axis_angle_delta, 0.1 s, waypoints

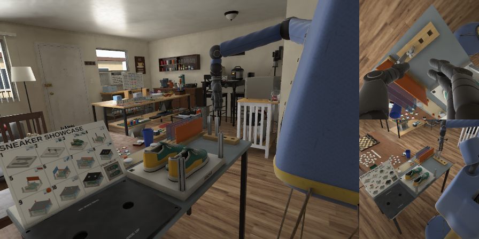R 716 -538 244, -2 3 -100, -73 69 3, 46, tips 0 -35 176, 15 33 178, -15 33 178. Base. Camera 55 610 476, 64 -74 -23, -76 -65 -4

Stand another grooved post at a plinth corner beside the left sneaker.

position: 1.3 -3.6 -2.8; rotation: -0.81 -0.58 -0.03 0.7; gripper: 4.5; thumb: 0.0 0.1 0.0; index: 0.0 0.0 0.0; middle: 0.0 0.0 0.0
base: 0.0 0.0 0.0
